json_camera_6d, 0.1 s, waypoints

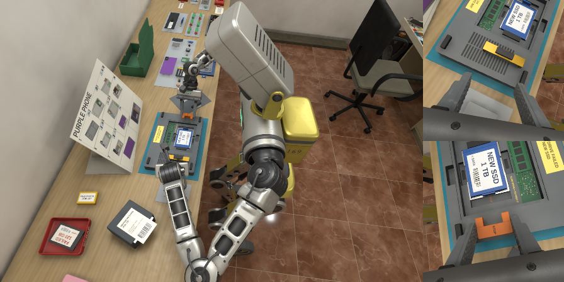R -113 -130 1177, -12 91 40, -99 -14 2, 49. L -147 100 950, -11 0 99, 99 -5 11, 64. Base. Camera 951, 6 -57 -82
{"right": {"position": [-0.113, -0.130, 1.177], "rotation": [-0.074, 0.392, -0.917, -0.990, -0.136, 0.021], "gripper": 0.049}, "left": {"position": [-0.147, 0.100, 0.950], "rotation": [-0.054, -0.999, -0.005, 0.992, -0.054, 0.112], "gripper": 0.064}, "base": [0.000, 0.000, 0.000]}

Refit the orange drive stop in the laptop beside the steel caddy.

{"right": {"position": [-0.117, -0.105, 1.148], "rotation": [-0.061, 0.387, -0.920, -0.991, -0.133, 0.009], "gripper": 0.041}, "left": {"position": [-0.142, 0.062, 1.004], "rotation": [0.083, -0.996, 0.020, 0.996, 0.083, 0.017], "gripper": 0.055}, "base": [0.000, 0.000, 0.000]}
